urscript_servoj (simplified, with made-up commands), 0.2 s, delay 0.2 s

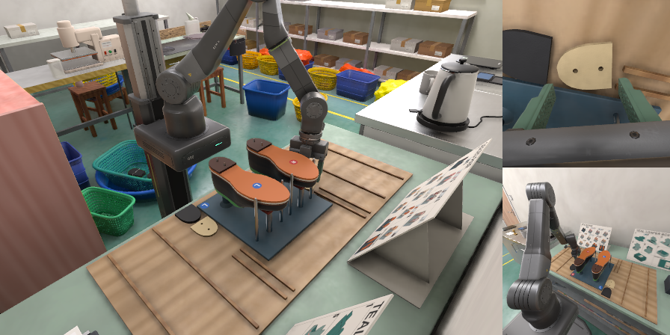R joints -26 52 95 -15 35 109, 526 124 51, 5 -14 -99, 95 33 0, 72. Torso joints 505. Base. Camera 997 -575 650, -59 58 -56, 71 70 -3
servoj([-0.4588, 0.9004, 1.6602, -0.2560, 0.6140, 1.9103])
rq_move(88)
set_torso([0.505])
set_base([0.000, 0.000, 0.0000])

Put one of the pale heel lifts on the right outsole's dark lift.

servoj([-0.4604, 0.9585, 1.6614, -0.2857, 0.5571, 1.9432])
